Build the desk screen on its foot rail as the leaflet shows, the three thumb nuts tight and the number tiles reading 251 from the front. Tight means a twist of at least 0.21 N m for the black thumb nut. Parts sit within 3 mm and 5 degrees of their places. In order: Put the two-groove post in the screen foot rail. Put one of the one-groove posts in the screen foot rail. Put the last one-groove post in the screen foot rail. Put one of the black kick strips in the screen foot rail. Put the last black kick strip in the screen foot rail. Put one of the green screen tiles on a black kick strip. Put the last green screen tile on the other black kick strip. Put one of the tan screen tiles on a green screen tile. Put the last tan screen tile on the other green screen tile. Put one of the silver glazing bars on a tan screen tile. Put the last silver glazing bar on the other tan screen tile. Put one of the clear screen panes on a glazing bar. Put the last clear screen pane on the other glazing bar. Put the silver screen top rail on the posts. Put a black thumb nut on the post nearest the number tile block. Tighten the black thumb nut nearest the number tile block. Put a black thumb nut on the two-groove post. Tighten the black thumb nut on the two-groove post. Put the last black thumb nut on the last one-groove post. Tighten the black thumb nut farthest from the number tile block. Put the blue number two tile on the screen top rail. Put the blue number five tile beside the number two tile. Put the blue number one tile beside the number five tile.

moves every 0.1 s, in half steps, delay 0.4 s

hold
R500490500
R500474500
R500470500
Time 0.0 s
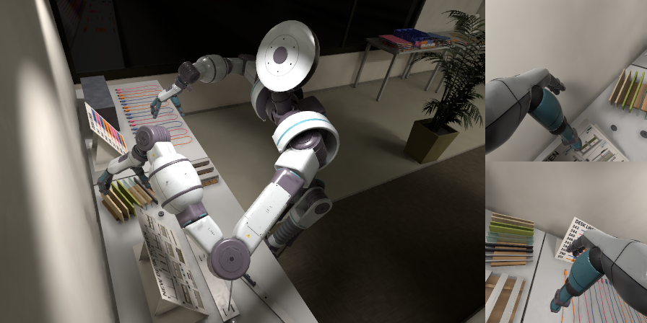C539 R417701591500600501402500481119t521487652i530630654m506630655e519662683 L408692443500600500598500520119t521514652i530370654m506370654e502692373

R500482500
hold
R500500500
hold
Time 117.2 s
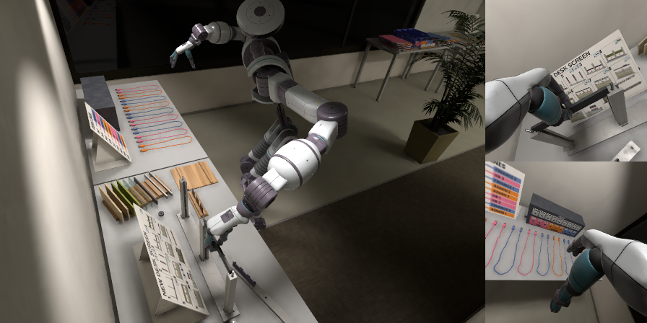C539 R413696752500600501400500495119t521486652i530630654m506630655e526659828 L494715403492600497588509547003t522454653i530432655m506431654e597639496

L498584501
L498610501
L497610499501500502500
L500608500
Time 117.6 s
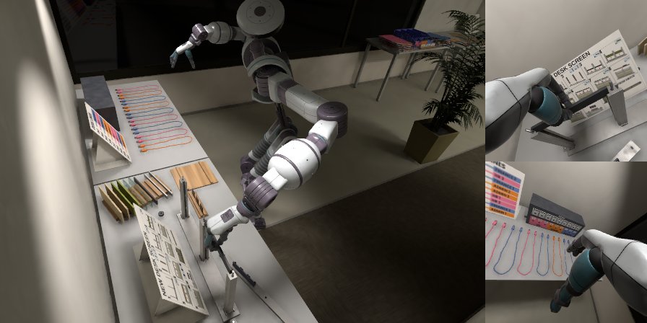C539 R413696752500600500400500495119t521486652i530630654m506630655e526659828 L495717403492600497588509547003t522454653i530432655m506431654e597640496

L500606500
L500604500
L498606501
L500606500
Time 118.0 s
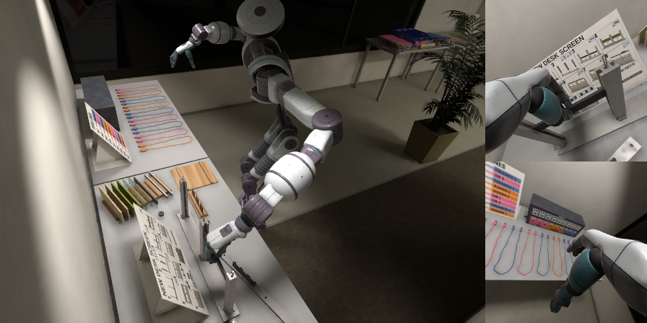C539 R413696752500600500400500495119t521486652i530630654m506630655e526659828 L494740403491600498588509547003t522454653i530432655m506431654e593648493

L498602501
L500580500
L498552501
L498524501
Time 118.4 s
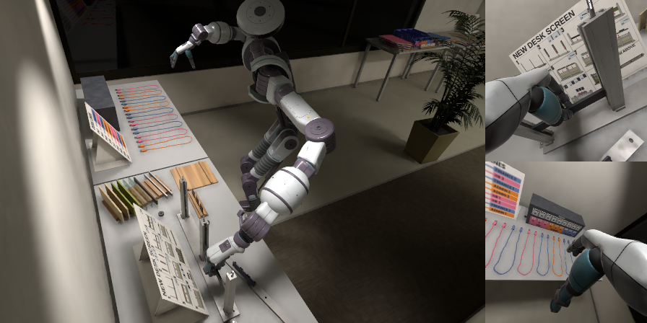C539 R413696752500600500400500495119t521486652i530630654m506630655e526659828 L494761403491600498588509547003t522454653i530432655m506431654e588659491

L498508501
hold
hold
Lt501487496i499508497
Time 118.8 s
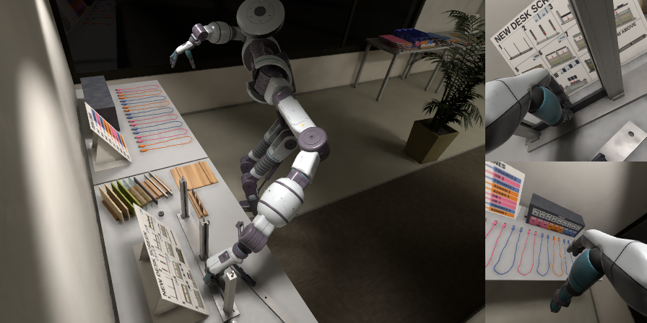C539 R413696752500600501400500495119t521486652i530630654m506630655e526659828 L494774403491600497588509547003t522454653i530432655m506431654e584666491

Lt500496499i500503499m500501500
Lt500501500i500499500m500499500
hold
Li500499500m500499500
Lt500500499i500499500m500498500
Lt500502500i500497500m500497500
Lt500502500m500497500
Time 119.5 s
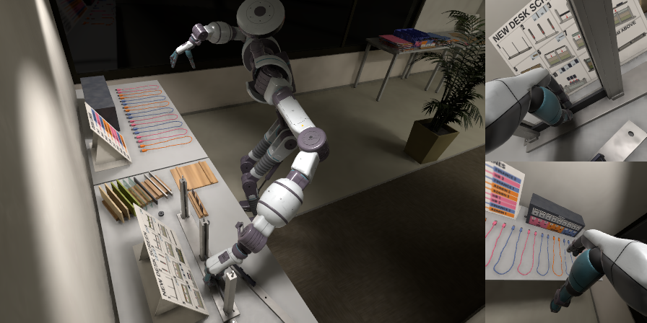C539 R413696752500600501400500495119t521486652i530630654m506630655e526659828 L494774403491600497588509547006t522457653i530431655m506430654e584666491

hold
Li500498500
Lt500499500i500498500m500499500
hold
Lt500499500
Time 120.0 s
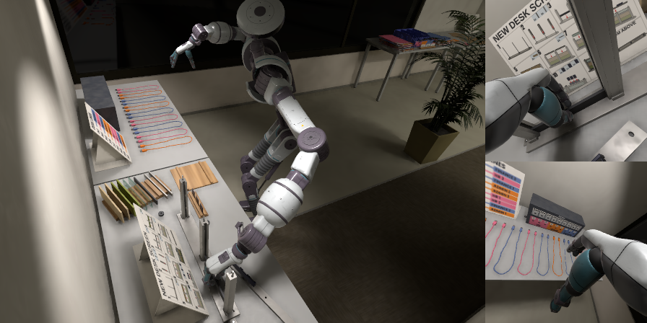C539 R413696752500600501400500495119t521486652i530630654m506630655e526659828 L494774403491600497588509547012t521459653i530427655m506427654e584667491

Lt500501500
Lt500501500
hold
L499476503500502500500
Re500498500 L494432508500504500500e523470505
L487396517502510499500e530456506
L480384526501518497500e529450509
L475384532501522497500
L470388536501524497500
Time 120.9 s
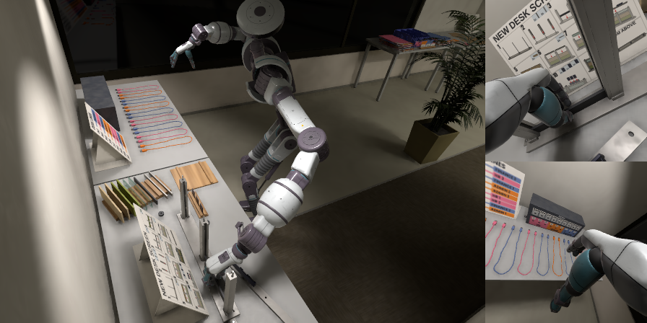C539 R413696752500600501400500495119t521486652i530630654m506630655e526659828 L494771404491600497588509546013t521459653i530426655m506426654e586664491

L470388534502526499500
L470388536502526499500
L470388536501526497500
L469388539503526497500
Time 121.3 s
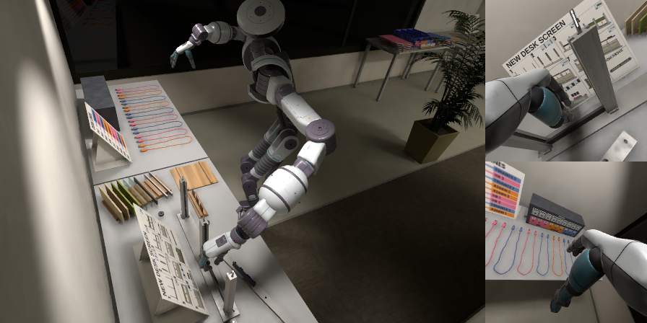C539 R413696752500600501400500495119t521486652i530630654m506630655e526658828 L490748409492600498593508536013t521459653i530426655m506426654e592655493

L464396542503528497500
L458406549503534497500
L452430555501540497500
L449456559501542497500
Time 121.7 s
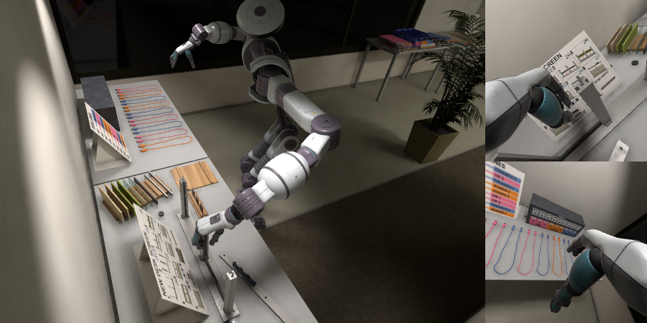C539 R413696752500600501400500495119t521486652i530630654m506630655e526658828 L484725416493600499598507519013t521459653i530426655m506426654e593650493

L447486561501542496500
L447510561501542496500
L447526561501542496500
L449532560501542497500
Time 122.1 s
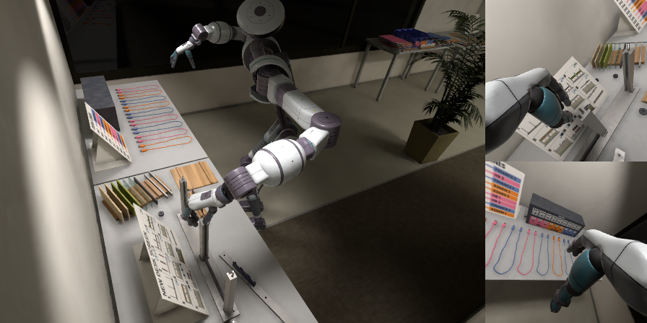C539 R413696752500600501400500495119t521486652i530630654m506630655e526658828 L475708426495600501600505495013t521459653i530426655m506426654e588649491

L449534560501542497500
L449532560499540498500
L450534562499540496500
L450534562499540496500
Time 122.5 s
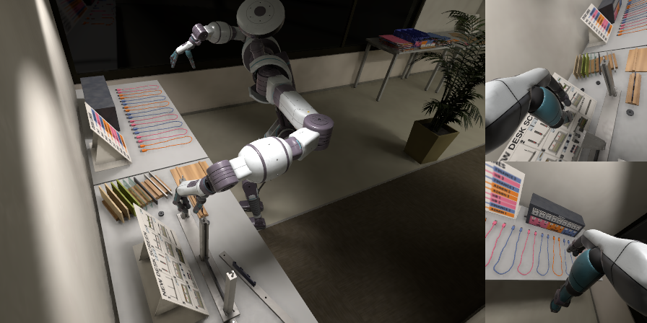C539 R413696752500600501400500495119t521486652i530630654m506630655e526658828 L465711438498600501594502467013t521459653i530426655m506426654e579650488

L449532560499542496500
L449532560499542496500
L449534560499540498500
L450534562497540499500
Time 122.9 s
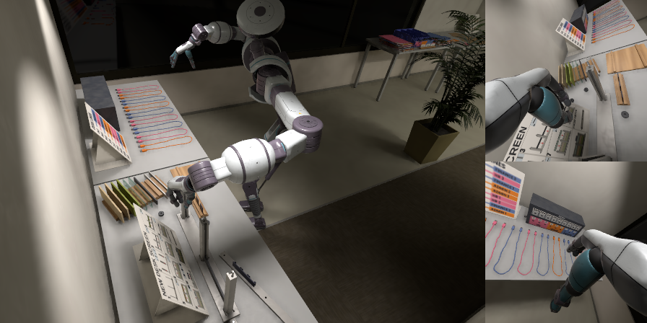C539 R413696752500600501400500495119t521486652i530630654m506630655e526658828 L455717451500600500581500442013t521459653i530426655m506426654e568651485

L450534562497540499500
L450532562497542499500
L449532560497542499500
L450532562497540499500
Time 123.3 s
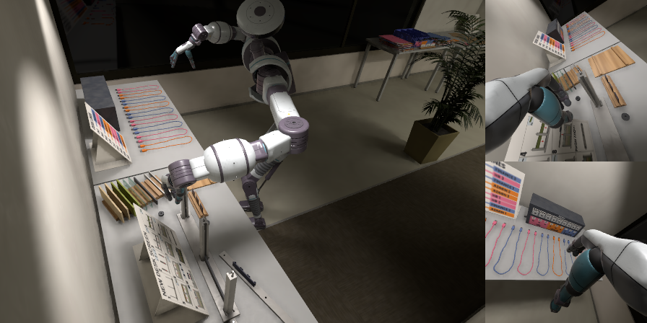C539 R413696752500600501400500495119t521486652i530630654m506630655e526658828 L445724463502600499561498421013t521459653i530426655m506426654e554652483

L450534562497540499500
L450532562497540499500
L450532562496542499500e422502509
L450532562496540499500
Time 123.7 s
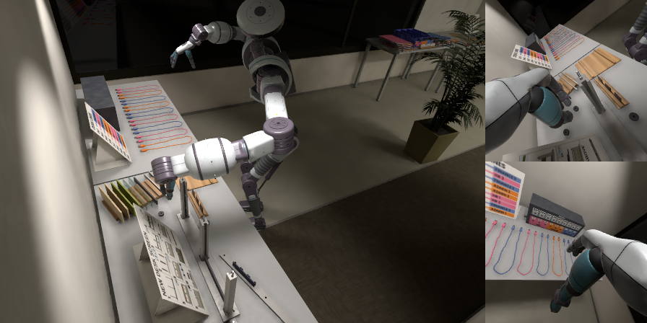C539 R413696752500600501400500495119t521486652i530630654m506630655e526658828 L435731475502600496536496407013t521459653i530426655m506426654e540653483

L449530560496540499500
L454534561497540499500
L452534562496542501500
L452534562496542501500
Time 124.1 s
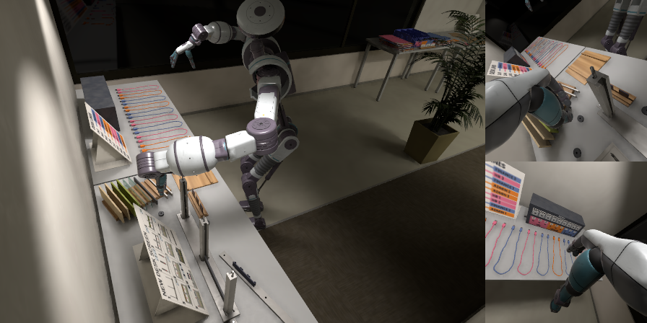C539 R413696752500600501400500495119t521486652i530630654m506630655e526658828 L425738487501600493508493401013t521459653i530426655m506426654e524654485

L450534562496542501500
L451532560498540501500
L452532562498540501500
L452532562497540503500e421510535
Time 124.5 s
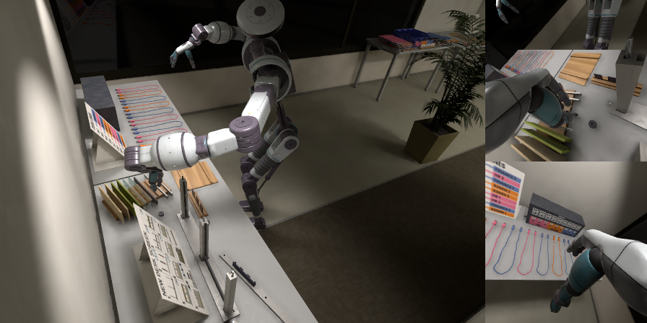C539 R413696752500600501400500495119t521486652i530630654m506630655e526658828 L415744499498600491480491403013t521459653i530426655m506426654e508657489

L450532562497540503500
L451532560497540503500
L459528553496534501500
L472518533496524501500
